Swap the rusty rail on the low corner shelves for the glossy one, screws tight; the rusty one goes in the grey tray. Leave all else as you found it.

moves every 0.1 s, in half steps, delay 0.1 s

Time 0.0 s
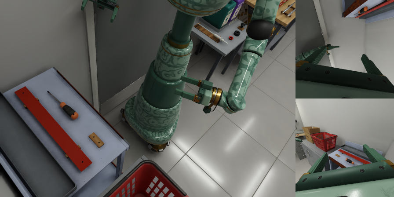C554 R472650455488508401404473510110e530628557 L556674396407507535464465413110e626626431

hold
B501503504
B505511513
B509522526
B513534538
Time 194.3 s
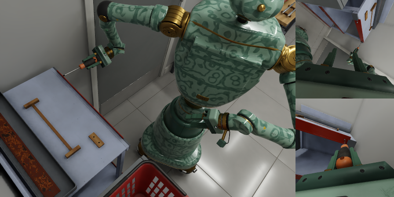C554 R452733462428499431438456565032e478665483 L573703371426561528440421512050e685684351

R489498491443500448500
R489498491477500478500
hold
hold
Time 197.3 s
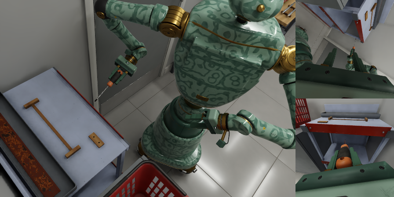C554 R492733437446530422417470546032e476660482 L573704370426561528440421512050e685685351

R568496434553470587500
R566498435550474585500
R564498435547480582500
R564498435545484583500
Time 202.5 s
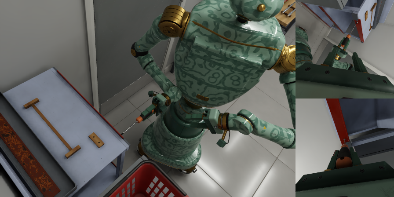C554 R528733390429501429512599489032e521714480 L573703371426561528440421512050e685684351

R489498493417502416500e519500515
R489498491447502447500
hold
hold
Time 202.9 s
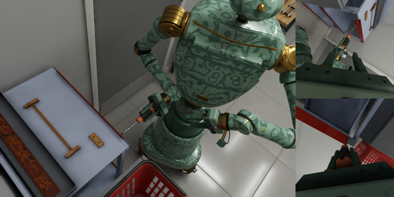C554 R528733389430501429553567448032e525714484 L573703371426561528440421512050e685684351

hold
R499498502
R507498510504502507500
R513498517533500534500
R516498518563500565500
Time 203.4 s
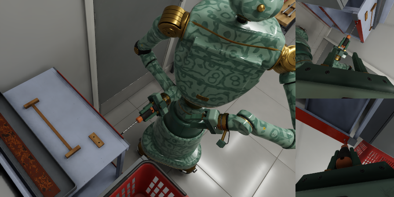C554 R529733390429501429552568449032e526714485 L573704370426561528440421512050e685684351

R510498514580500581500e484500488
R506498507581500584500e480502481
R503498503583500584500e478500482
R504498505584500586500
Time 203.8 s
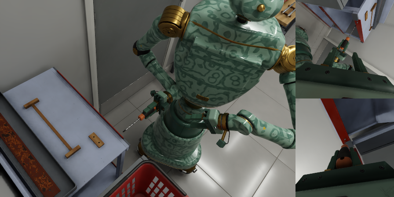C554 R531733393429500429506600494032e523714483 L573704370426561528440421512050e685684351

R504498505581500584500
R504498505581500584500
R504500505581500584500e477498478
R502498506581500584500
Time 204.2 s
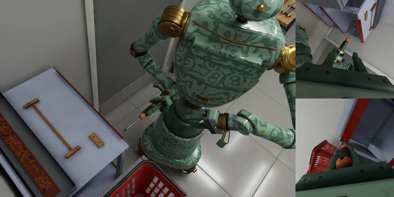C554 R532733394430499429450572548032e519714480 L573704370426561528440421512050e685684351

R501498504583500584500
R502500501583500582500
R502500501583500584500e477498471
R500498500581500584500
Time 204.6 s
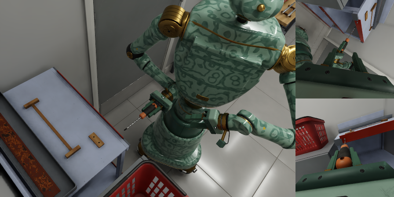C554 R532733395431499428428494569032e515713476 L573704370426561528440421512050e685684351

R500498500581500584500
R500500500583500584500
R500500500583500584500
R500500500583500582500e480496466
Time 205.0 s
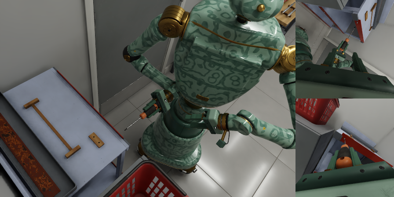C554 R532733395431499428456421543032e510713470 L573704370426561528440421512050e685684351

R500498500583500584500
R500498500583498584500
R500498500583500584500
R500500500578500579500
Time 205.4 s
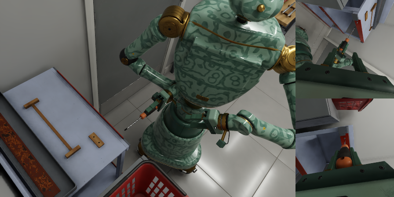C554 R532733395431501427513402486032e507712463 L573704370426561528440421512050e685684351

R500500500548500550500
R500498500518500520500
hold
hold
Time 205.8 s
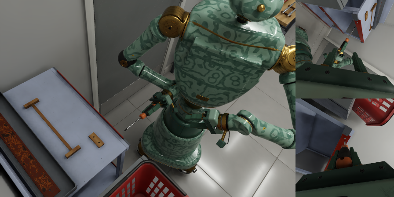C554 R532733395431501428547425453032e506711460 L573704370426561528440421512050e685684351

R497502490
R494504481
R490502482
R488500489
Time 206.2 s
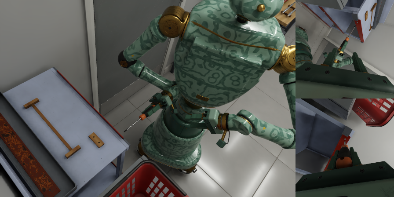C554 R532733393431501428547425453032e506711458 L573704370426561528440421512050e685684351

R489498493
R489498493
R490498495
R492498494
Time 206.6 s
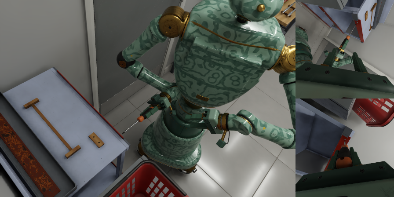C554 R529733391431501428547425453032e504710457 L573704370426561528440421512050e685684351

R494498495
R494498495
R494498495
R495498497
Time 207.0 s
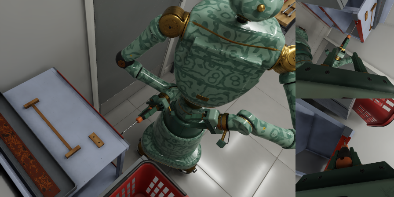C554 R528733390431501428547425453032e503710456 L573704370426561528440421512050e685684351

R497498497
hold
hold
hold
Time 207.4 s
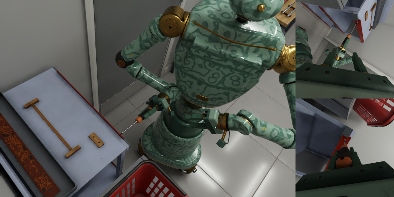C554 R528733390431502428547425453032e503709456 L573704370426561528440421512050e685684351

R494498495
R494498493
hold
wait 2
R491500492480500483500
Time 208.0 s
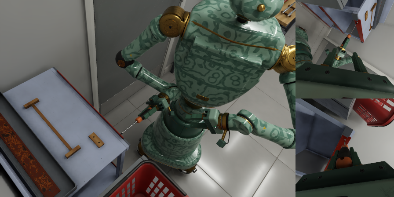C554 R528733390431502428547425453032e503709456 L573703370426561528440421512050e685684351

R491500492459500460500
R489500493438500437500
R489500493422500421500e502500520
R489500493414502413500
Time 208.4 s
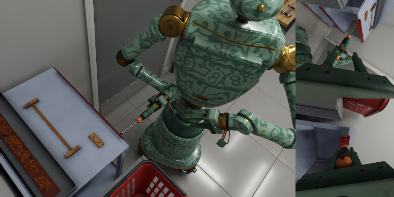C554 R527733390432501427518403482032e503710459 L573703371426561528440421512050e685684351

R489500493413502411500
R489500493413502409500
R489500493413502409500
R491502490413502411500e519506522
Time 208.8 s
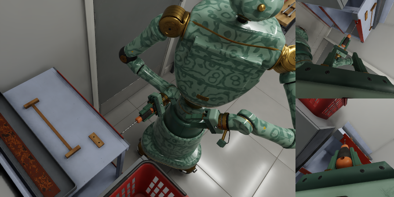C554 R527733390432499427457419540032e506711465 L573703371426561528440421512050e685684351

R491502490413502411500e518506520
R491500490413502411500e521508521
R491500490413500409500e523508522
R491500490413500409500e523506522
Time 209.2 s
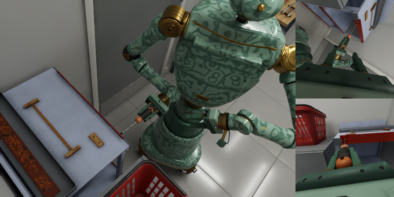C554 R528733389431498428428495569032e511712471 L573703371426561528440421512050e685684351

R491498490413502409500e525506522
R491498490413502409500e525506520
R491498490413502409500e525506520
R491498490413500409500e525504520
